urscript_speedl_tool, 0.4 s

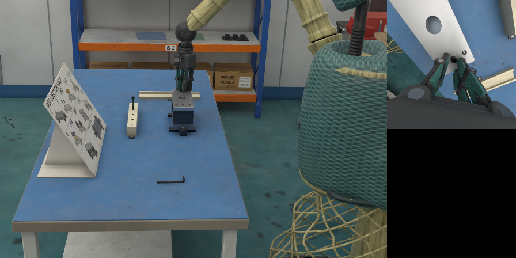R -12 790 2152, 0 100 0, -73 0 68, 20. Base. Camera 922, 1 42 91, 100 -3 0

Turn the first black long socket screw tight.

speedl(in_tool([0.005, 0.015, -0.002, 0.00, 0.00, -1.07]), a=5)
rq_move(210)
set_base([0.000, 0.000, 0.000])
